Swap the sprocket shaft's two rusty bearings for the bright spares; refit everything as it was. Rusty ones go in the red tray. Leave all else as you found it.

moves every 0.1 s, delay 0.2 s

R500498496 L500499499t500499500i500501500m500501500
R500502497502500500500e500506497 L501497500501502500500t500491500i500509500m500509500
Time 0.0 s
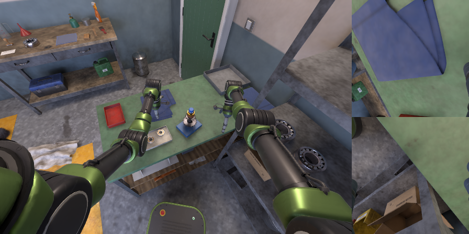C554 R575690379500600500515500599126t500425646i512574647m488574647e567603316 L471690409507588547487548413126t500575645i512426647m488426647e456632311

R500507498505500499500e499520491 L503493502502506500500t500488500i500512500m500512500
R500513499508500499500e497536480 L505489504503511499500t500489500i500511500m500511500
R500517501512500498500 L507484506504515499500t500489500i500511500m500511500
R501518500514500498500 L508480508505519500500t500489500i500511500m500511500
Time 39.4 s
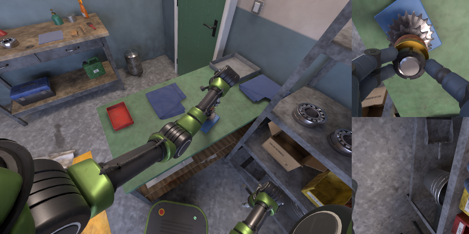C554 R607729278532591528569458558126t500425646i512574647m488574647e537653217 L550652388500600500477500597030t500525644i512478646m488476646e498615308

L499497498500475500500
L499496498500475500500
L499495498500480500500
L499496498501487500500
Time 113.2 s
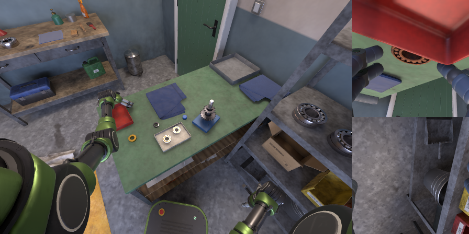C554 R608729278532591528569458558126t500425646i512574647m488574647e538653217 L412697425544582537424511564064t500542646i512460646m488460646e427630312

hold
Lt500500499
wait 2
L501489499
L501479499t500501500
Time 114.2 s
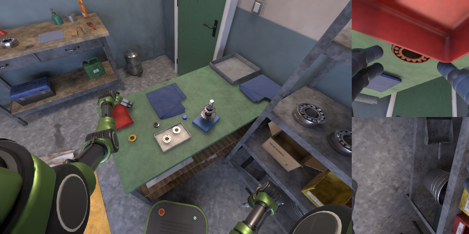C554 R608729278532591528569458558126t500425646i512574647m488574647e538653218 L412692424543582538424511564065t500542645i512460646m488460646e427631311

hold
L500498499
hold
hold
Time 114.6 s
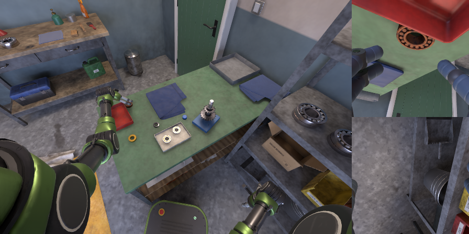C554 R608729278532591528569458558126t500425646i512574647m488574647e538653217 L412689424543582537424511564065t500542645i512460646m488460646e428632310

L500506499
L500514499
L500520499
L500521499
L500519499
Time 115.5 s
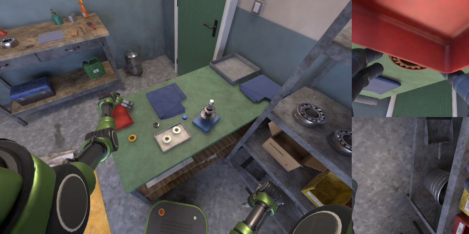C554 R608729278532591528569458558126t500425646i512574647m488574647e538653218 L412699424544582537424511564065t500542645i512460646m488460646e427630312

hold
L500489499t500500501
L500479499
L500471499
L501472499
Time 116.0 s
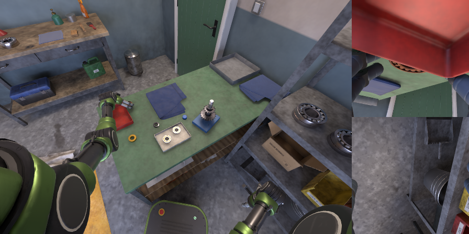C554 R608729278532591528569458558126t500425646i512574647m488574647e538653217 L412696425543582538424511564065t500542646i512460646m488460646e427630312

L501479499
hold
hold
hold
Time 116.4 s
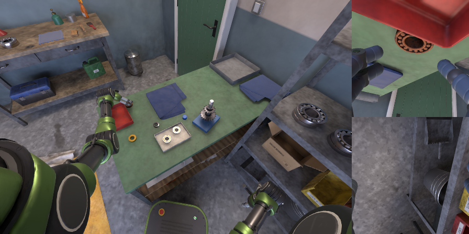C554 R608729278532591528569458558126t500425646i512574647m488574647e538653218 L412689425543582538424511564065t500542646i512460646m488460646e427631310

hold
L501506499
L501514499
L501520499
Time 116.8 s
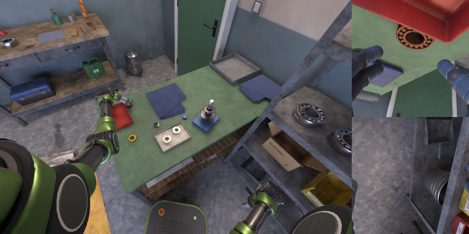C554 R608729278532591528569458558126t500425646i512574647m488574647e538653218 L412690425543582538424511564065t500542646i512460646m488460646e427631310

L501522499
L501519499
L500515498
L500508498
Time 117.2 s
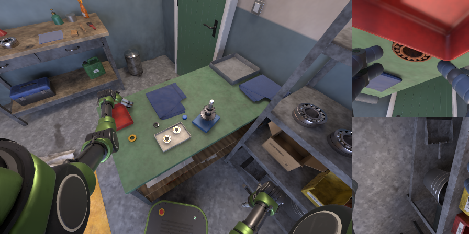C554 R608729278532591528569458558126t500425646i512574647m488574647e538653217 L412697425544582537424511564065t500542646i512460646m488460646e427630312

hold
hold
Lt500500499
hold
hold
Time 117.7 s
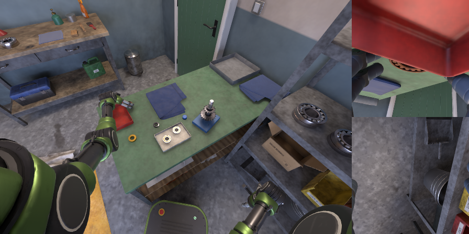C554 R608729278532591528569458558126t500425646i512574647m488574647e538653218 L412699425543582538424511564064t500542645i512460646m488460646e427629312

L501489499
L501479499
L501471499
L501472499
L501480499
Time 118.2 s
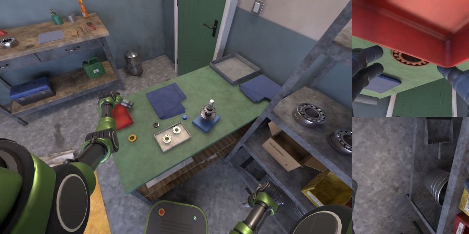C554 R608729278532591528569458558126t500425646i512574647m488574647e538653217 L412694424543582538424511564064t500542645i512460646m488460646e427631311

L500488499
L500495499
hold
hold
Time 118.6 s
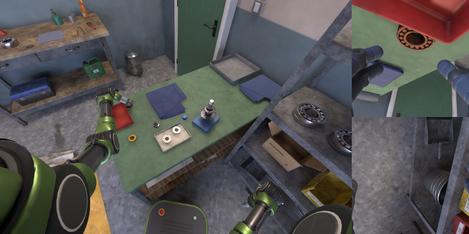C554 R608729278532591528569458558126t500425646i512574647m488574647e538653218 L412689425543582538424511564064t500542645i512460646m488460646e428632310

L500506499
L500514499
L500520499
L500522499501500501500
L501519499
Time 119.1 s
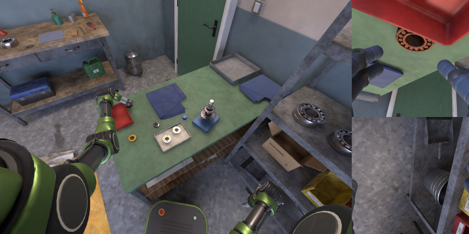C554 R608729278532591528569458558126t500425646i512574647m488574647e538653218 L412693425544582537424511564064t500542645i512460646m488460646e427631311

L501515499
L501508499
hold
hold
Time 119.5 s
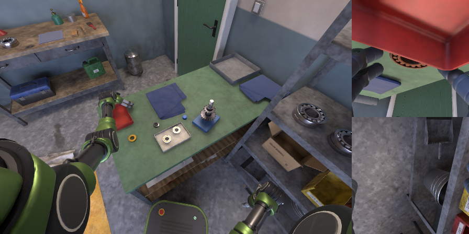C554 R608729278532591528569458558126t500425646i512574647m488574647e538653218 L412698425543582538424510564064t500542645i512460646m488460646e427630312

hold
L500489499
L500479499
L500472499
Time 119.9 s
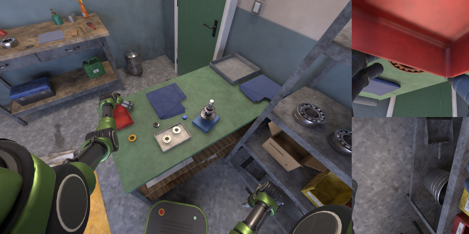C554 R608729278532591528569458558126t500425646i512574647m488574647e538653218 L412698425543582538424510564064t500542645i512460646m488460646e427630312

L501472498
L501479498
L501488499
hold
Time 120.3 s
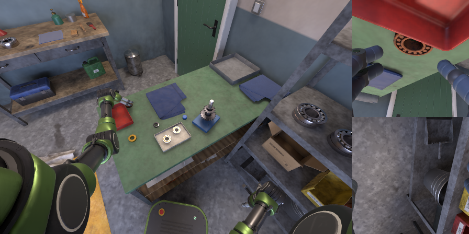C554 R608729278532591528569458558126t500425646i512574647m488574647e538653218 L412690425543582538424510564064t500542645i512460646m488460646e428632310

hold
hold
L500506499
L500514498500500499500
L500520498
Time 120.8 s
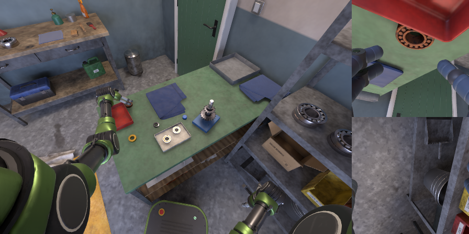C554 R608729278532591528569458558126t500425646i512574647m488574647e538653218 L412689425543582538424510564064t500542645i512460646m488460646e428632310

L500521499
L500518499
L500514499
L501509498
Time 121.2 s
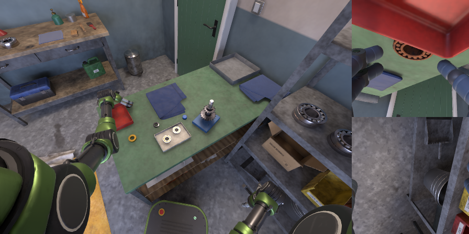C554 R608729278532591528569458558126t500425646i512574647m488574647e538653218 L412696425544582538424511564064t500542645i512460646m488460646e427630312

hold
hold
hold
L500489499t500500501
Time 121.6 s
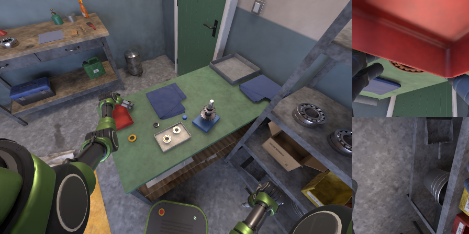C554 R608729278532591528569458558126t500425646i512574647m488574647e538653218 L412699425544582538424511564065t500542645i512460646m488460646e427630312

L500479499
L500471499
L501472499
L501479499
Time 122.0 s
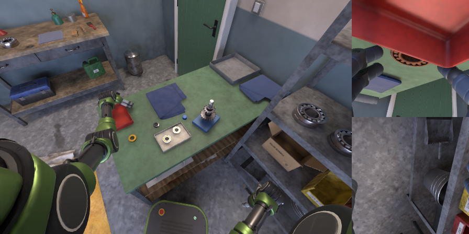C554 R608729278532591528569458558126t500425646i512574647m488574647e538653217 L412693424543582538424511564065t500542646i512460646m488460646e427631311

hold
hold
hold
hold
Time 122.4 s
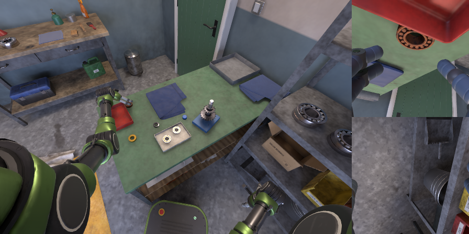C554 R608729278532591528569458558126t500425646i512574647m488574647e538653218 L412689425543582538424511564065t500542646i512460646m488460646e428632310

L501506499
L501513499
L501520499
L501521500
L500519500
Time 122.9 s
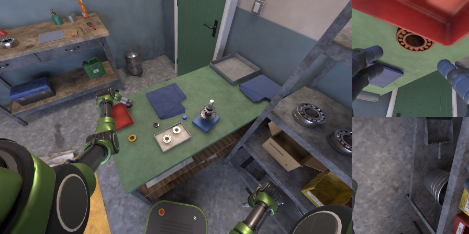C554 R608729278532591528569458558126t500425646i512574647m488574647e538653218 L412692425544582538424511564065t500542646i512460646m488460646e427631311

L500515499
hold
hold
hold
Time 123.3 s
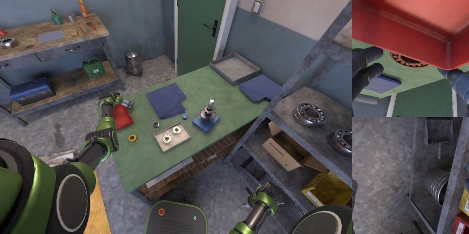C554 R608729278532591528569458558126t500425646i512574647m488574647e538653217 L412699425544582538424511564065t500542646i512460646m488460646e427630312

Lt500500499
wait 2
L501489499
L501479499
L501472499
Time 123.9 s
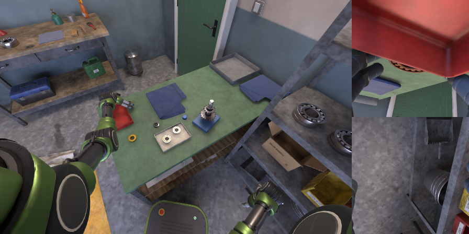C554 R608729278532591528569458558126t500425646i512574647m488574647e538653218 L412699425544582538424511564064t500542645i512460646m488460646e427630312

L501472499
L501479499
hold
hold
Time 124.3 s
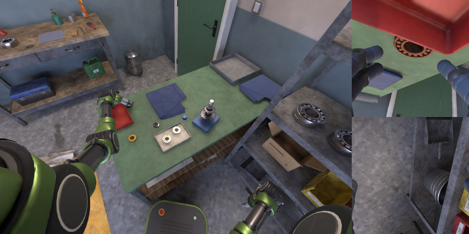C554 R608729278532591528569458558126t500425646i512574647m488574647e538653218 L412691425543582538424511564064t500542645i512460646m488460646e428631310

L500498499
hold
hold
L500506498
L499514498
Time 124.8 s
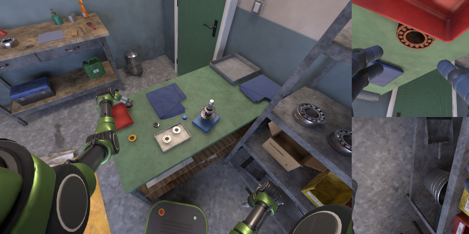C554 R608729278532591528569458558126t500425646i512574647m488574647e538653218 L412689425544582538424511564064t500542645i512460646m488460646e428632310

L499520498
L500521498
L500519498
L500515498
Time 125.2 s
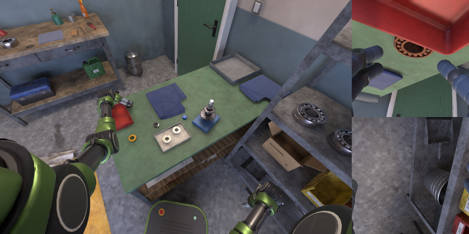C554 R608729278532591528569458558126t500425646i512574647m488574647e538653218 L412696424544582538424511564064t500542645i512460646m488460646e427631311

hold
L500503499
hold
L501499499
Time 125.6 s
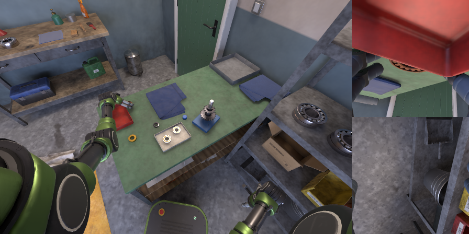C554 R608729278532591528569458558126t500425646i512574647m488574647e538653218 L412699424544582538424511564064t500542645i512460646m488460646e427630312

L501499499
hold
L501494499
L501484499t500500501
L501475499
L501471499499500500500
